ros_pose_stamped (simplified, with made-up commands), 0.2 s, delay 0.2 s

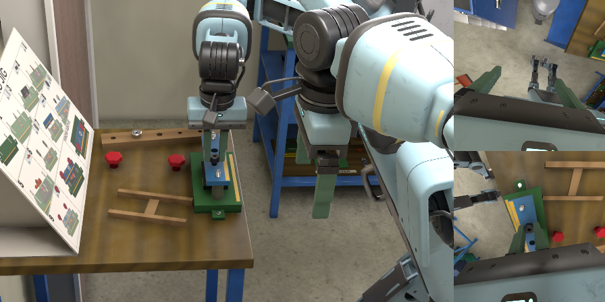R 376 -184 97, 0 0 -100, 100 0 0, 18. L 285 230 335, 0 0 -100, 0 -100 0, 110. Base. Camera 486 960 876, -10 -83 -56, -100 9 5
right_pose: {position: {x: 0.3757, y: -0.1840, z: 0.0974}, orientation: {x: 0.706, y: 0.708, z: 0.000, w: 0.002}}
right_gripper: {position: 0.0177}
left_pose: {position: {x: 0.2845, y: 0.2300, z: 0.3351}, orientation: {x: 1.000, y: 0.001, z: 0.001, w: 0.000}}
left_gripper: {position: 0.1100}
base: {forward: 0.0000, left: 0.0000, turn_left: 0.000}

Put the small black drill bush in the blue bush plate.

right_pose: {position: {x: 0.3777, y: -0.1848, z: 0.0796}, orientation: {x: 0.706, y: 0.708, z: 0.000, w: 0.001}}
right_gripper: {position: 0.0000}
left_pose: {position: {x: 0.2846, y: 0.2301, z: 0.3352}, orientation: {x: 1.000, y: 0.001, z: 0.001, w: 0.000}}
base: {forward: 0.0000, left: 0.0001, turn_left: 0.000}
